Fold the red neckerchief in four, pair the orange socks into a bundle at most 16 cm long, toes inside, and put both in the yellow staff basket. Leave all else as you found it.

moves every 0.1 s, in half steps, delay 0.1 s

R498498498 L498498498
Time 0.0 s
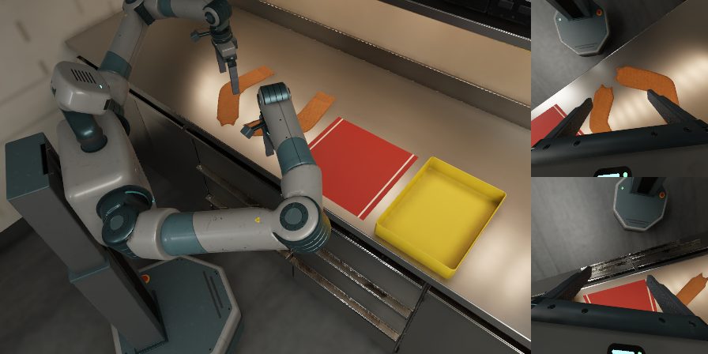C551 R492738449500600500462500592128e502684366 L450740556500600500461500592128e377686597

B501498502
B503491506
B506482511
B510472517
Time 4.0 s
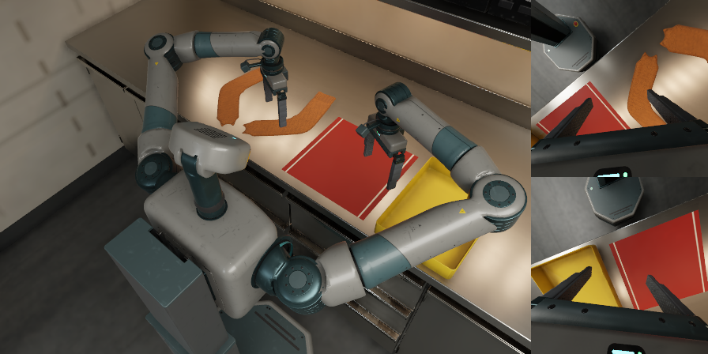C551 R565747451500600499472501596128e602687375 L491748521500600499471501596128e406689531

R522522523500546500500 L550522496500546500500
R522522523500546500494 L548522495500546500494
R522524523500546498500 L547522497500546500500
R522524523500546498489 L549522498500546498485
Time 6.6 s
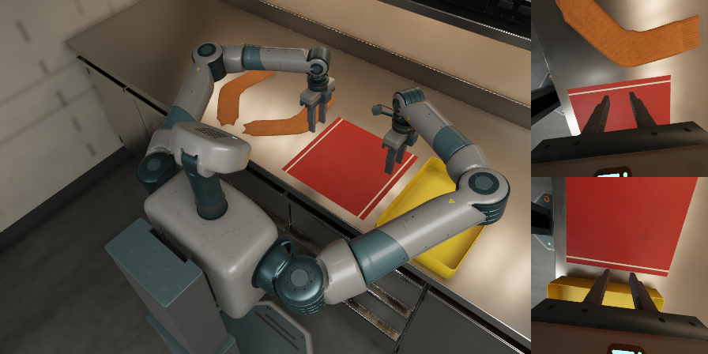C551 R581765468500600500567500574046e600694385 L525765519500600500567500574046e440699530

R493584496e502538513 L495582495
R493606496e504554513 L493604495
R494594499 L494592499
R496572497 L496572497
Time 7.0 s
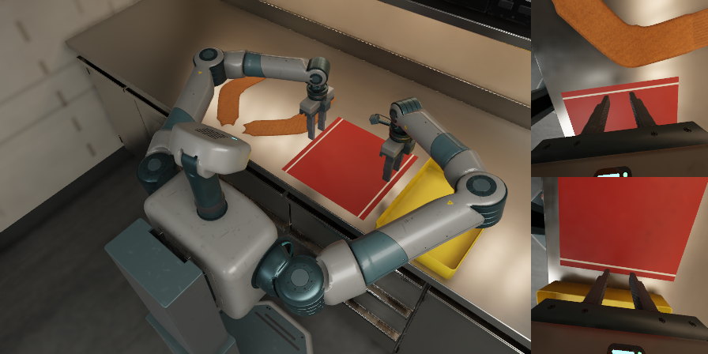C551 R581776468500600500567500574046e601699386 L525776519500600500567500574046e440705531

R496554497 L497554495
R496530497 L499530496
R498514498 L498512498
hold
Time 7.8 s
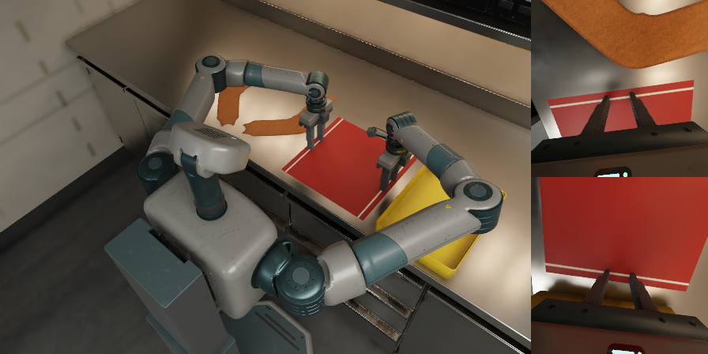C551 R580786467500600500567500574046e602705386 L524786518500600500567500574046e440711531

R435506420 L433506419
R433506417 L433506419
R435506420e511496467 L432506421
R435506420e507494473 L432506421
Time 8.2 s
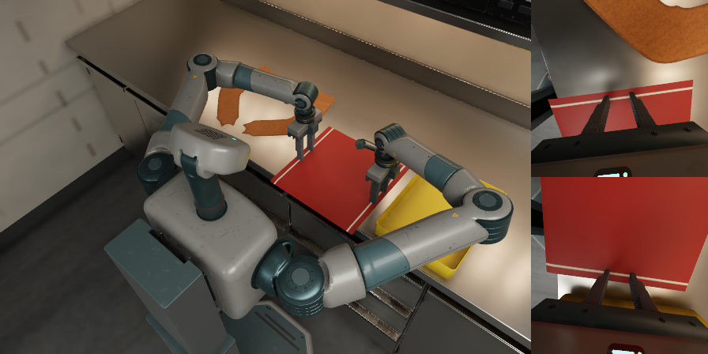C551 R570786456500600500567500574046e604704378 L514786507501600500567500574046e433710533

R435506420 L430506421
R433506417 L431506419
R436506422 L434506423
R448506434 L445506438
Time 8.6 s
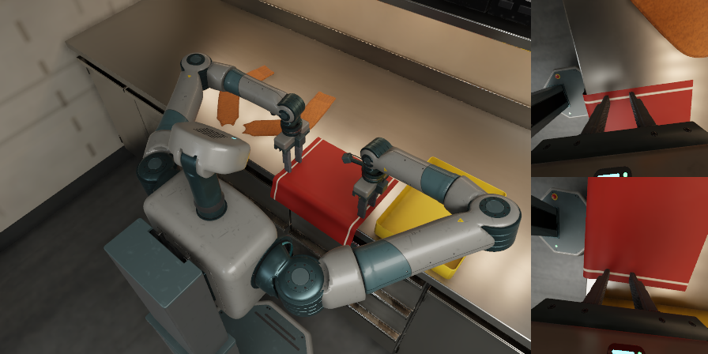C551 R557786441500600500567500574046e605703373 L501786492501600500567500574046e428710533

R462506454500500498500 L460506455502500500500
R479508473505500493500 L476508475507500493500
R490510488513500486500 L490510488515500487500e496500501
R495514493520500482500e499502504 L495512495520500484500
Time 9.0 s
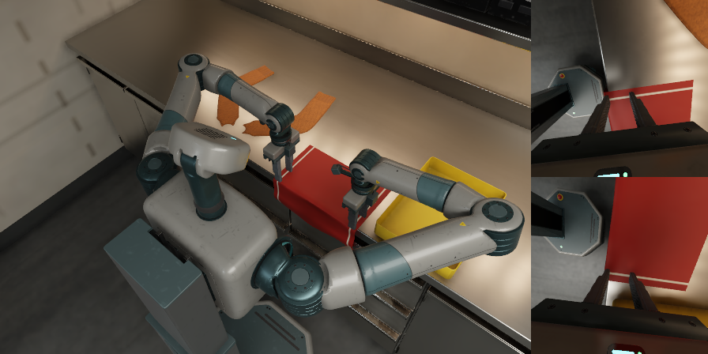C551 R550786433501600501567498574046e606703371 L494786484502600501567498574046e426710534

R499516496522500480500 L498512498522500482500
R500512500524500480500 L498512498522500482500
R500512498520500482491 L498510498520500482493
R498508498510500490490 L496508497510500492500
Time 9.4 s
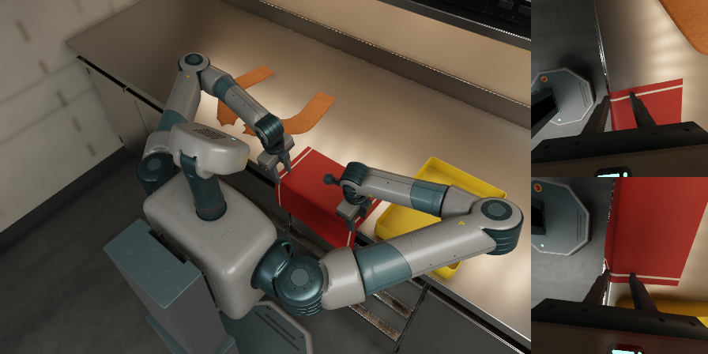C551 R549788432513598514566481573046e606703372 L494788483513598514566480573046e426710534

R502506500498500500490 L498506500498500502490
R502504500490500510500 L498502498490500510490
R504504503487502512493 L502504502487500512493
R502504500485502511500 L500504500487500512500
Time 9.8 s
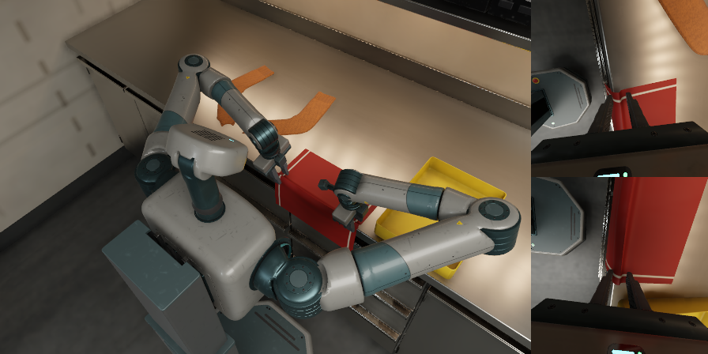C551 R548787431515597517565477572032e606703372 L492787482516597517566477572031e427710533

R504504503488500510490 L502504502487500512490
R502504500490500508490 L500504500490500508490
R503506505495500505492 L503504505493498505493
R502506502497500504500 L500504502495498503500
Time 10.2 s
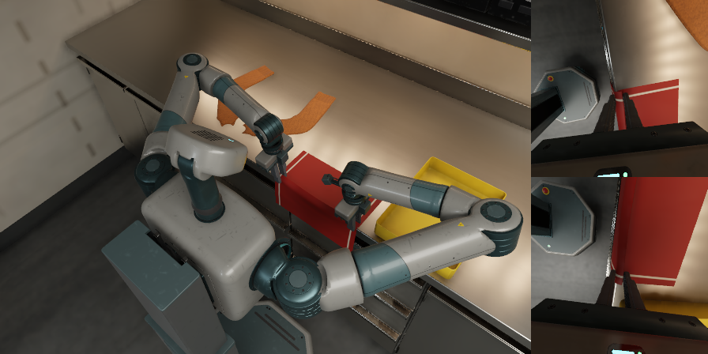C551 R547787430509599510567487573019e606703371 L492787481509599510567487573018e426709533

R504506503498500502493 L502506502498500502493
R502506500 L500504500500500502500
R505506505498500500500e499496504 L503506505500500502500
R504506503498500500500 L502504502
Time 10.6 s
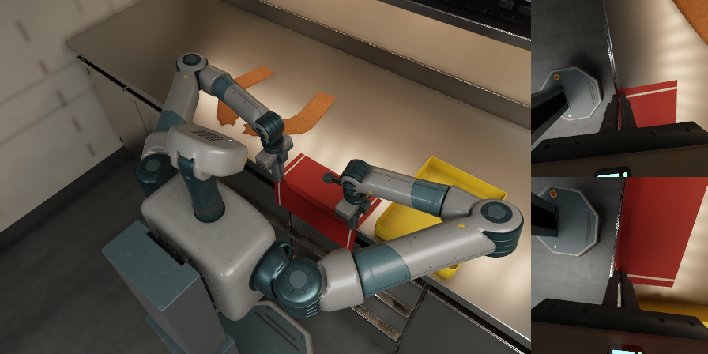C551 R546787429505600506567492574006e606703371 L491787480506600506567491573006e426709534

R502506500 L500504500498500502500
R502506500500502500500
hold
hold
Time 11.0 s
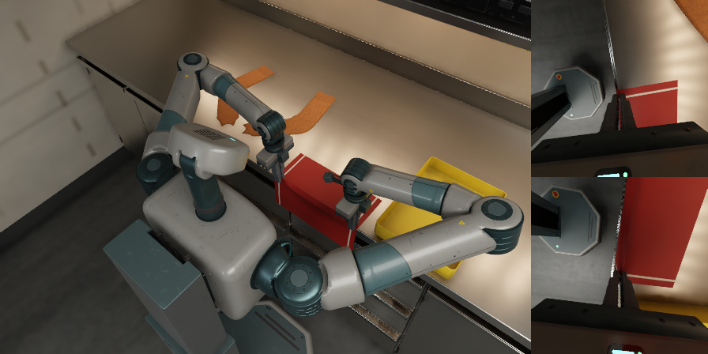C551 R546787429505600505567493574006e606702372 L490787480505600505568494573005e426709534

hold
R498472498495500503500 L496470497497498504495
R495436493493500507500 L493436495493498507500
R492406490490500510495 L492406490490500508500
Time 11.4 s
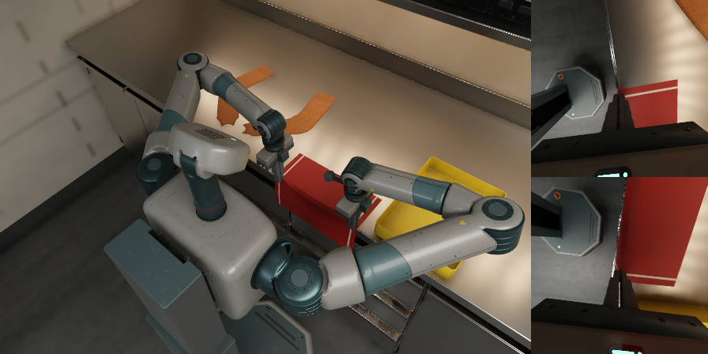C551 R546786428504600504568494574004e606701371 L490786479504600504567495574002e426709534

R485396483488500510500e493434484 L487396483488500510500
R482394478488500510500e491438486 L482392478488500510500
R484410480490500508500e490446488 L482408480490500508500
R488444487 L488446487
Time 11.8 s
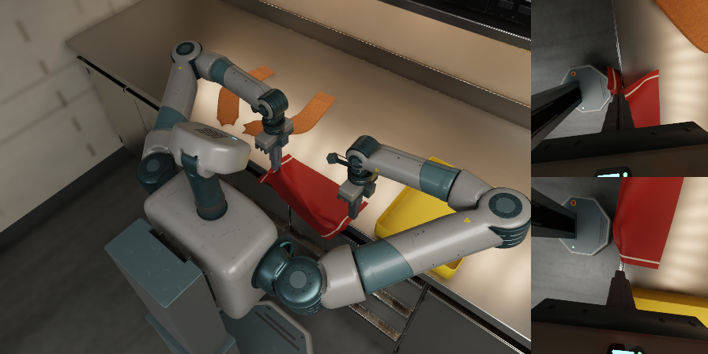C551 R544767426497600497568504574000e605691368 L488767477498600497567504574002e424698533

hold
L498496498
hold
hold
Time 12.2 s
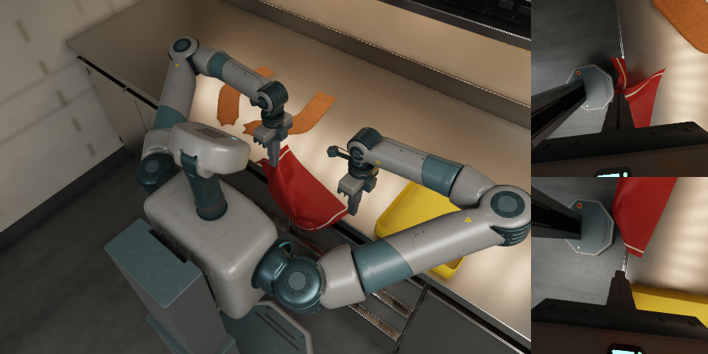C551 R543762425495600495567507573000e604686367 L487762476496600495567507574002e424694532

R498498498
L498498498
hold
hold
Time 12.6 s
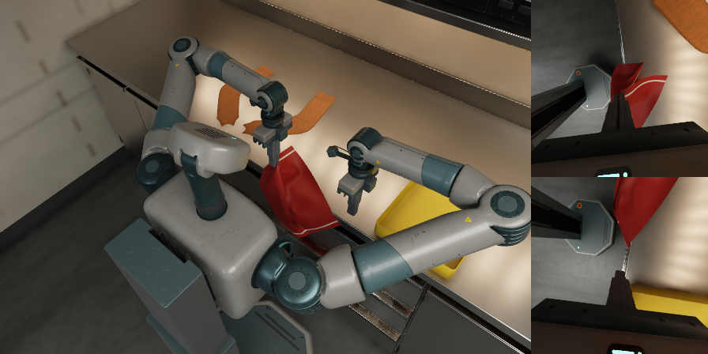C551 R543762425496600495567507573000e604686367 L487762476496600495567506574002e424694532

hold
hold
hold
hold
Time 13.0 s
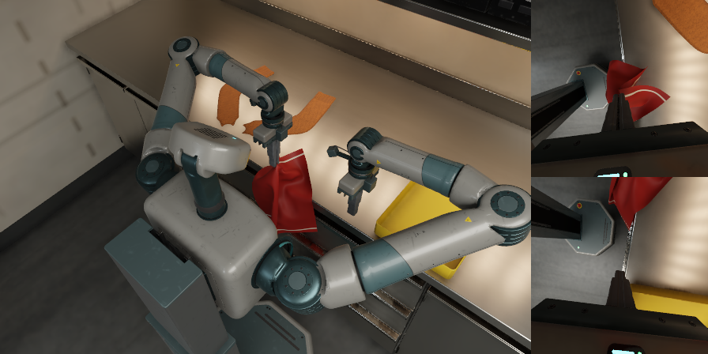C551 R543762425496600495568507573000e604686367 L487762476496600495567506574002e424694532

hold
hold
hold
hold
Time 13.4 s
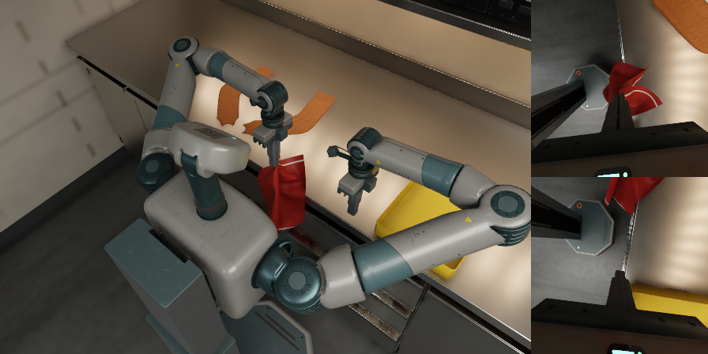C551 R543762425496600495568507573000e604686367 L487762476496600495567506574002e424694532

hold
hold
hold
hold
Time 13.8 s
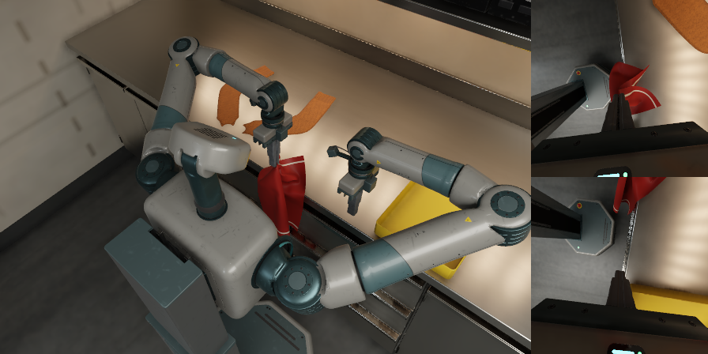C551 R543762425496600495568507573000e604686367 L487762476496600495567506574002e424694532

hold
hold
hold
hold
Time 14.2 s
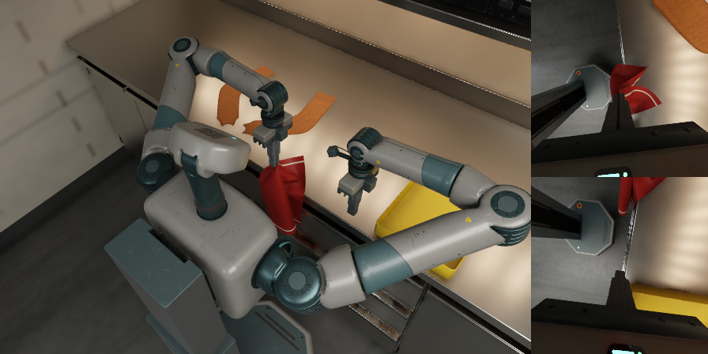C551 R543762425496600495568507573000e604686367 L487762476496600495567506574002e424694532

hold
hold
hold
hold
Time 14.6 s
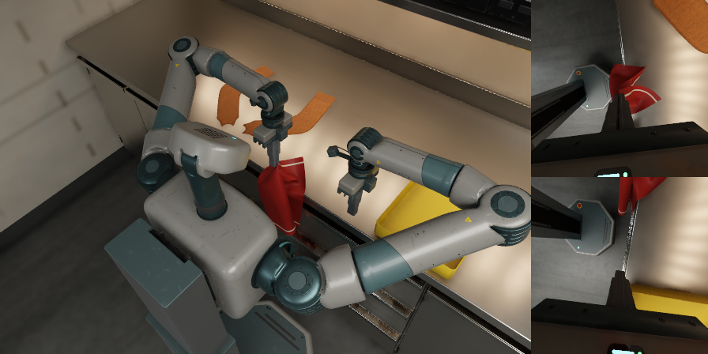C551 R543762425496600495568507573000e604686367 L487762476496600495567506574002e424694532

hold
hold
hold
hold
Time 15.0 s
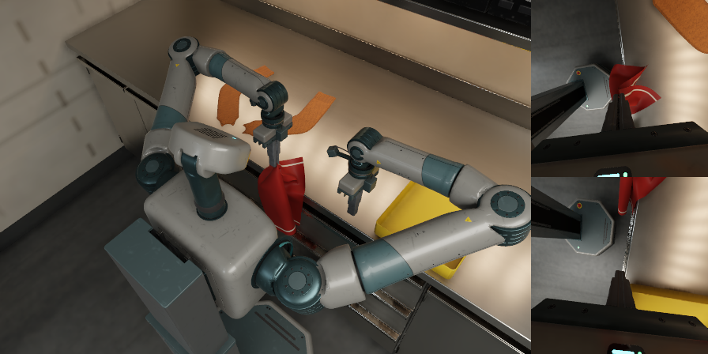C551 R543762425496600495568507573000e604686367 L487762476496600495567506574002e424694532

hold
hold
hold
R496492507512500511513 L498462498
R496484518524502523526 L500426498502500498500
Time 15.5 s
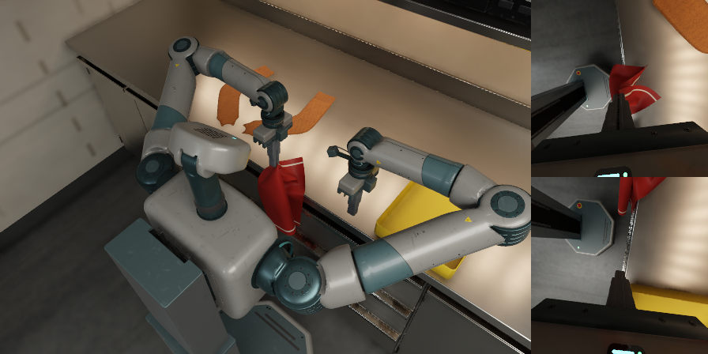C551 R543762425496600495568507573000e604686367 L487762476496600495567506574002e424694532

R498478522530502533500 L503398496
R500476522534502535513 L503394496504500499500
R499476526534502533500 L503394496504500499500
R496476528534502533513 L502394498e496436481
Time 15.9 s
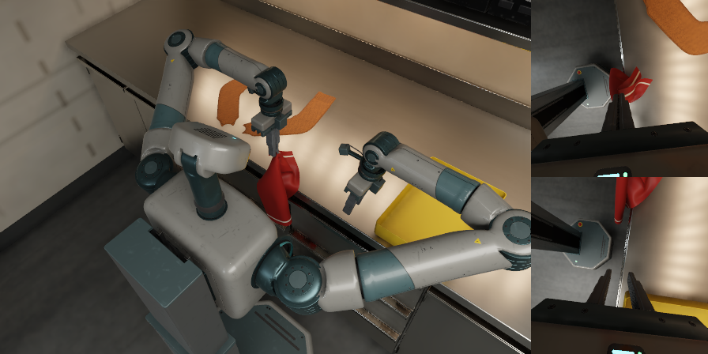C551 R543759429480597511567506574039e607693354 L487747476497600496567505574002e423686530

R494476527534502533500 L500394500502500498500
R496476528534502535510 L500394500502500498500
R496478528534502535500e500552427 L502394500502500498500
R494480529534502535506e499552434 L505396503502500498500
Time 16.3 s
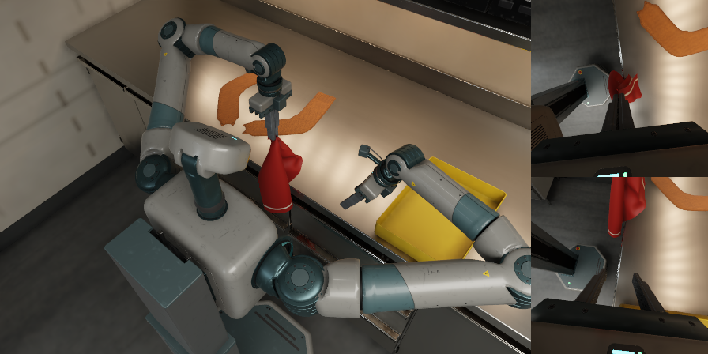C551 R542755434461587530567504574062e609703338 L488729476499600498567502574002e421674527

R491484533534500533500e496550450 L511400508502500498500
R489488535533502531500 L515404515
R487494536531502531500 L520412520e504448468
R484494538529502530500 L524414523e503440466
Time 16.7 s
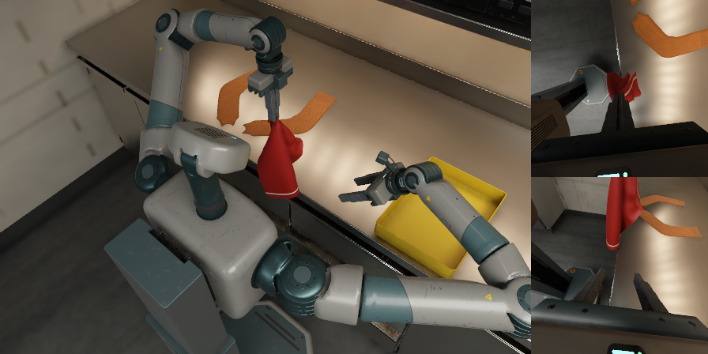C551 R542753439445569547567502575068e608711329 L490711477499600499567501574002e422666523

R482498537529502528500 L525418526502500498500e500432459
R482500537527502528503 L527420528e506440462
R482502539527502528500 L530420533e508440459
R482502537525502526500 L529426530e514448462
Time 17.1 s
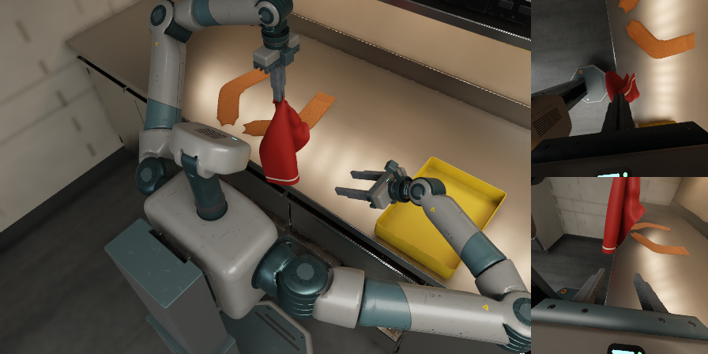C551 R540752445436552557567501574068e607721326 L494698481499600499567501574002e422655516

R489502526519502518500 L520448522
R493500513
hold
hold
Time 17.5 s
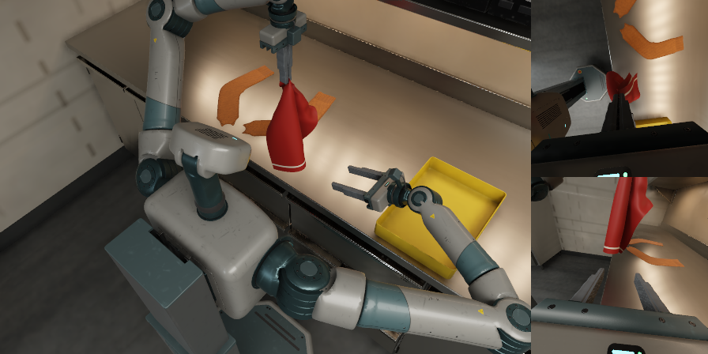C551 R538753451431534563568500574071e606729326 L500686486500600500567500574002e424648511

hold
hold
hold
hold
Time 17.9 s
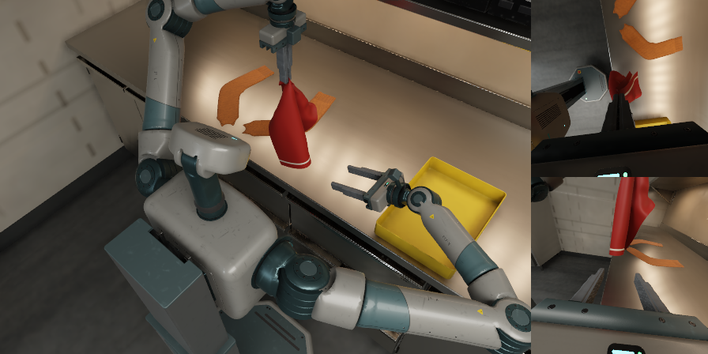C551 R537753451431534564568500574071e606730327 L499686486500600500567500574002e424648511

hold
R496498499 L494498499
hold
R496498499
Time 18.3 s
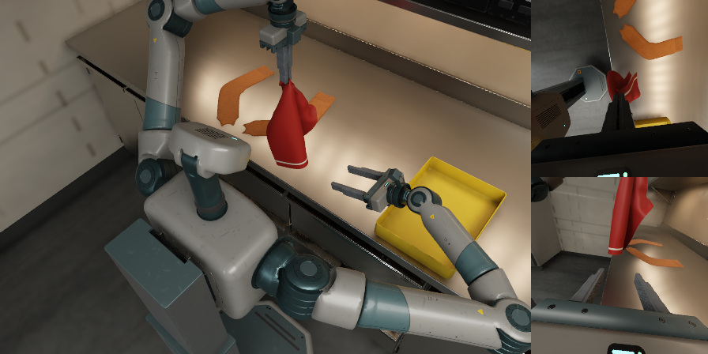C551 R537753451431534564568500574071e606730327 L500686486500600500567500574002e423648511

hold
hold
hold
hold
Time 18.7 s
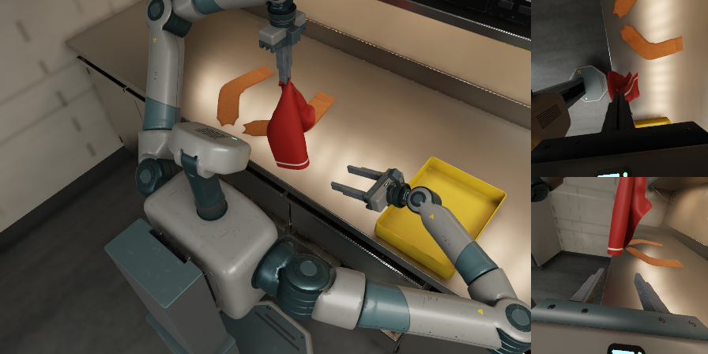C551 R537753451431534564568500574071e606730327 L499686486500600500567500574002e423648511

hold
hold
hold
hold
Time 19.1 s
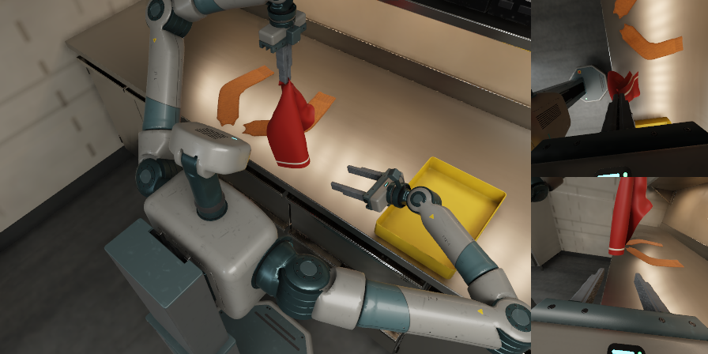C551 R537753451431534564568500574071e606730327 L499686486500600500567500574002e423648511

hold
hold
hold
hold
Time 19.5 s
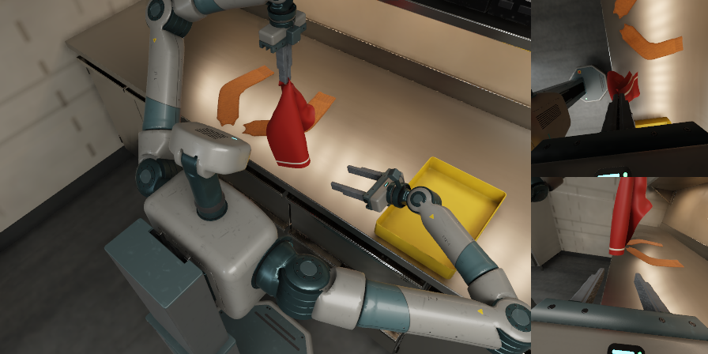C551 R537753451431534564568500574071e606730327 L499686486500600500567500574002e423648511

hold
hold
hold
R490492508495494503500 L500500502500514500500e501496496
R485486515493486507500 L503500507500526500500e502492492
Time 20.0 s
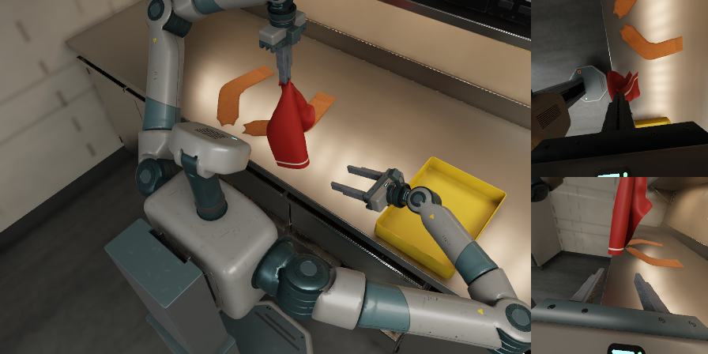C551 R537753451431534563568500574071e606730327 L499686486500600500568500574002e423648511

R479480522490482508500 L504498509500536500500
R479480524488482508500 L504498509500538500500
R479480524488482508500 L505498507500538500500e513510507
R477480524488482508500 L505500507500538500500e508500500
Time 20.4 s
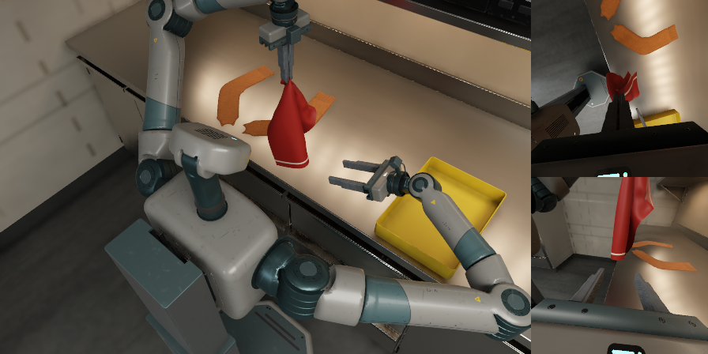C551 R534750455423534554560508580071e608730335 L501686487500600500581500558002e424647511

R477480522490482508500 L505498507500538498500e503494495
R479478522490482508500 L505498507500538498500
R479480522488482508500 L505498507500538498500e509504504
R479480524488480508500 L505498507500538500500e510500500
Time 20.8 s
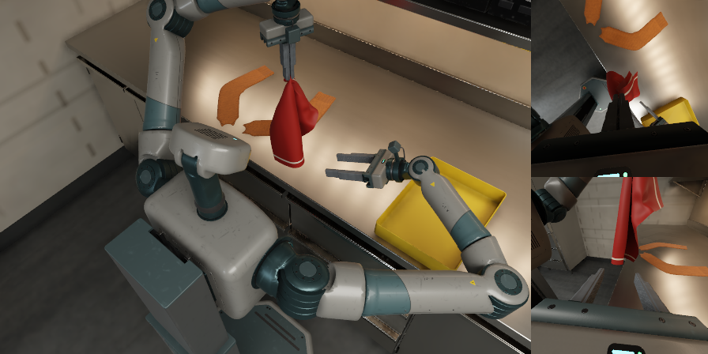C551 R531747459416533542549517585071e608731347 L502686489500600500593500538002e424647510

R479482524488480508500 L505500507500538500500e507494495
R480482520490482508500 L505500507500536500500
R485486513493488505500 L501498504500524498500
hold
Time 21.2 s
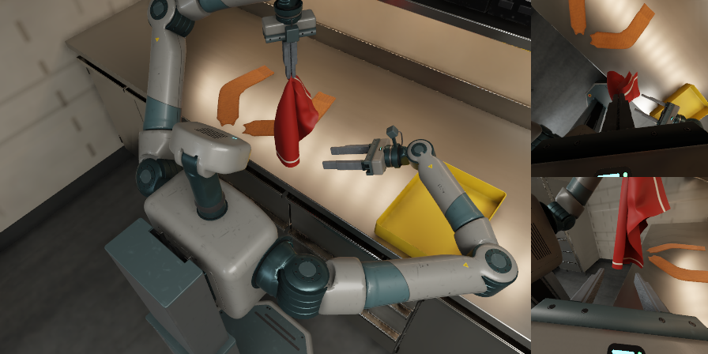C551 R528744464410531530538525589071e607731360 L503687491500600500599500516002e425647510

hold
hold
hold
hold
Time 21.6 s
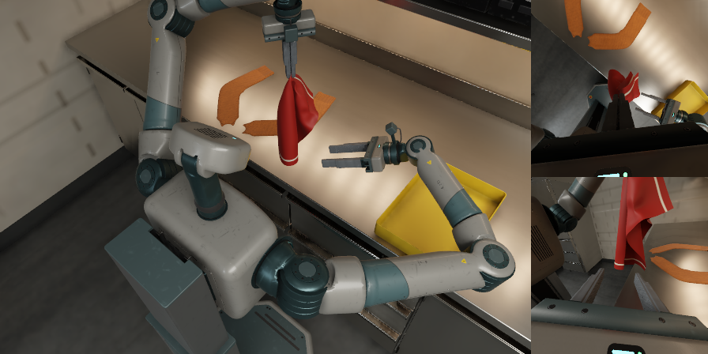C551 R527743464409531528537526589071e607731363 L503686491501600500599499513002e425647510

hold
hold
L498498498
hold
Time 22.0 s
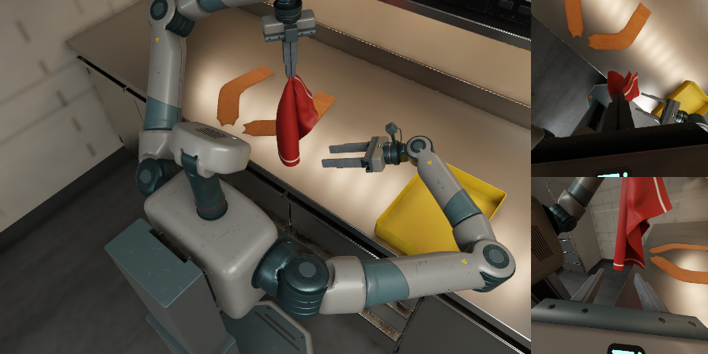C551 R527743464409531528537526589071e607731363 L503686491501600500599499514002e425647510

hold
R500500498
hold
hold
hold
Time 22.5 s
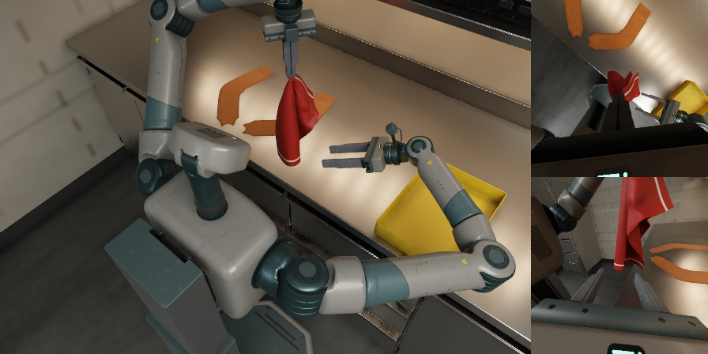C551 R528743464409531528537526589071e607731362 L503686491501600500599499514002e425647510

hold
hold
hold
R489496504502500502497 L504492499500512500500
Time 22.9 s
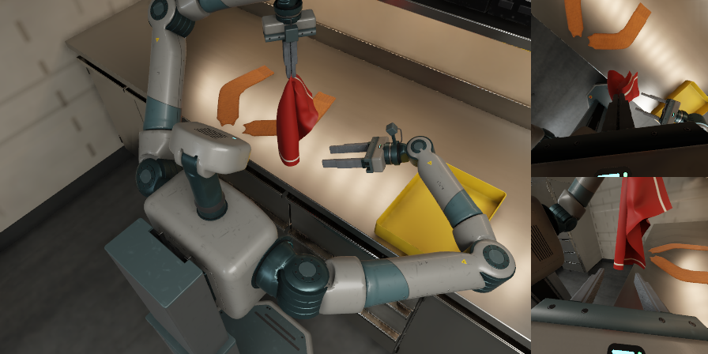C551 R528743464409531528537526589071e607731362 L503686491501600500599499514002e425647510

R480494508501500506496 L511486498500522500500e522496494
R473494511502498509500 L515482497502530500500e523488486
R473494513502498509500 L517480497502530500500e520480482
R473492513502498509500 L517478497500530500500e522484484
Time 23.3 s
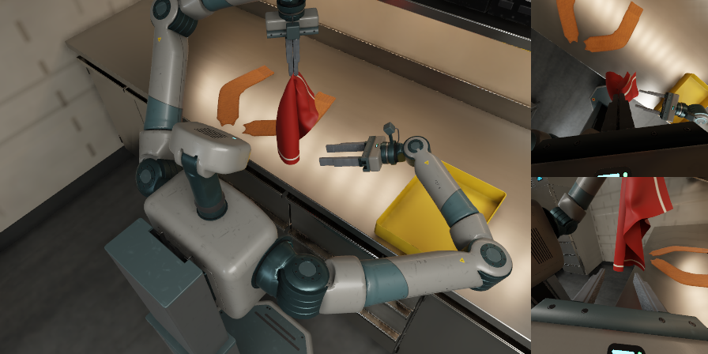C551 R525743466408528528536526590067e606733364 L505685491500600500600500503002e427646509

R473492513502498509497 L517478497500530500500e525490489
R473494511502498509500 L515480499500530500500e523490486
R473494513503498507500 L516480499500530500500e520486482
R473494511503498507500 L515482499500528500500e520488484
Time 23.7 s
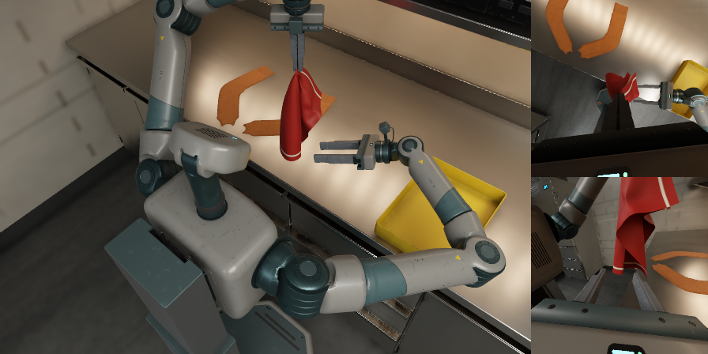C551 R521742468407523527533527591064e605735368 L509681490500600500599500485002e430643506

R473494511503498507500 L513482498500524498500
R465498511503498507500 L509486498502520498500
R456500514501498504497 L507488497500516498500
R451504513502498502497 L504494499500510500500
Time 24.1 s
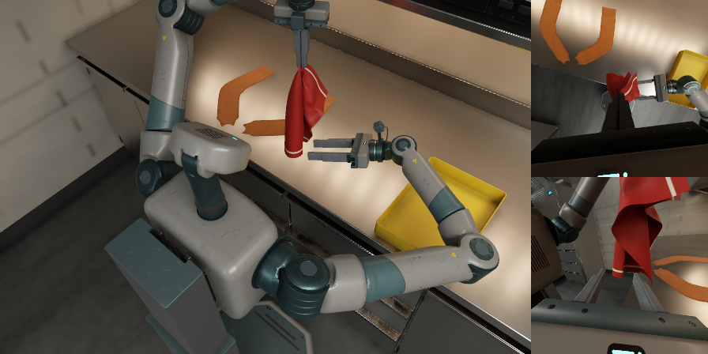C551 R516741470405519526531527591064e603738372 L511678490500600500595500470002e433642504

R449506512500500500497
R447508512 L498498500500502500500
R449508510
R464506507
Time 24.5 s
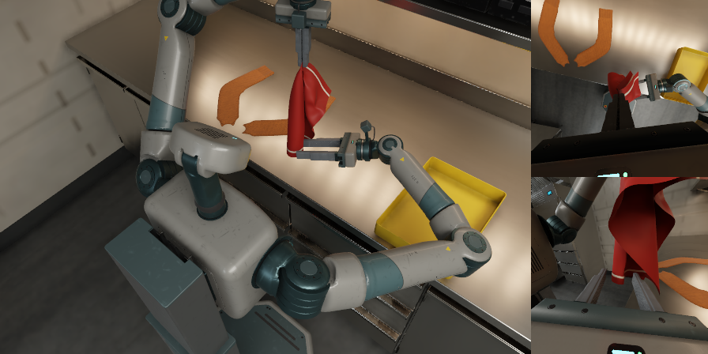C551 R507743473405518526530527592061e602740377 L512678490500600500594500465002e434642504

R481502502
hold
hold
hold
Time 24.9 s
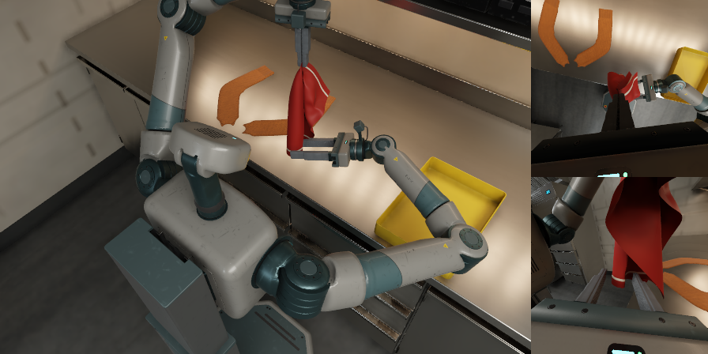C551 R503743474405518526530527592061e601741379 L512678491500600500594500465002e434642504

hold
hold
hold
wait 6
R502498498499486504493e489508522
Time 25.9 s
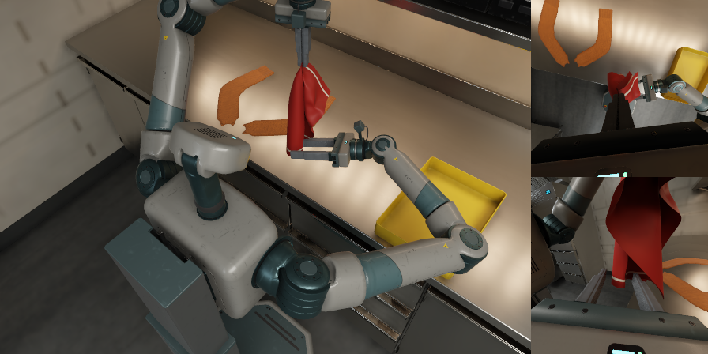C551 R503743474405518526530527592061e601741379 L512678491500600500594500465002e434642504

R507498497498472510480
R511496498496464511500
R511496498496464511494
R509494498498474508500
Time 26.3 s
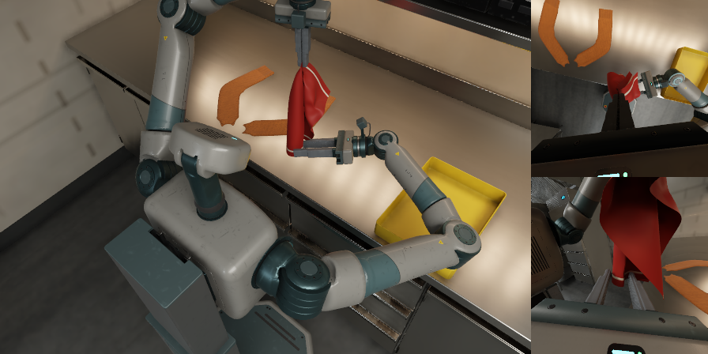C551 R505743474402514513517529594041e598743385 L512678490500600500594500465002e434642504

R503496496499486506492
hold
R499498496500498500500
hold
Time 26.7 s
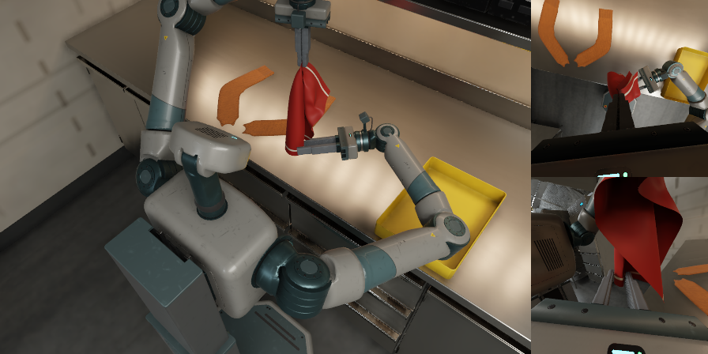C551 R506743474400510502505530595027e595745391 L512678491500600500594500465002e434642504

R498500498
hold
R498498498500500500490
R498498498
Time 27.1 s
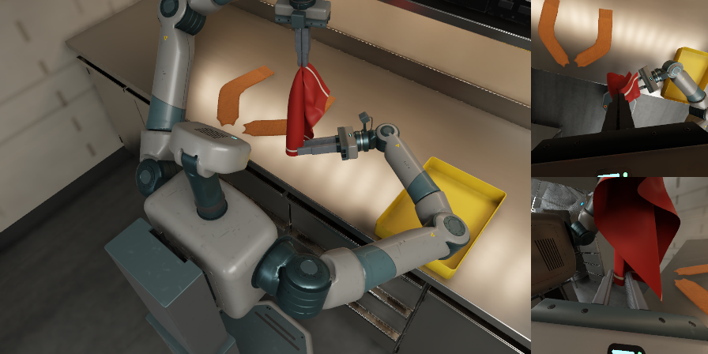C551 R506743474401510501504530595027e595744391 L512678491500600500594500465002e434642504

hold
hold
R498498498500500500492
hold
